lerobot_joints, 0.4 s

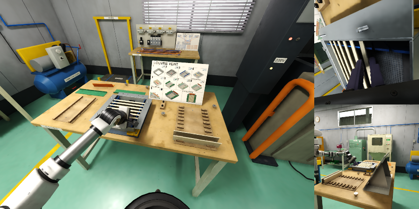R joints -91 79 87 124 115 57 65, 744 165 55, 69 -14 -71, -69 14 -71, 14. Torso joints 549. Base. Head 0 39. Camera 256 0 552, 78 0 -63, 0 -100 0
{"j1.pos": -91.2, "j2.pos": 79.1, "j3.pos": 86.9, "j4.pos": 124.1, "j5.pos": 115.0, "j6.pos": 56.8, "j7.pos": 65.3, "grip.pos": 12, "t1.pos": 549.2, "forward.pos": 0.0, "left.pos": 0.0, "turn_left.pos": 0.0, "pan.pos": 0.0, "tilt.pos": 39.0}

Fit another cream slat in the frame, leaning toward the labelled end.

{"j1.pos": -91.7, "j2.pos": 85.4, "j3.pos": 78.9, "j4.pos": 129.8, "j5.pos": 107.0, "j6.pos": 62.6, "j7.pos": 60.2, "grip.pos": 17, "t1.pos": 549.1, "forward.pos": 0.1, "left.pos": 0.1, "turn_left.pos": 0.0, "pan.pos": -0.1, "tilt.pos": 39.0}
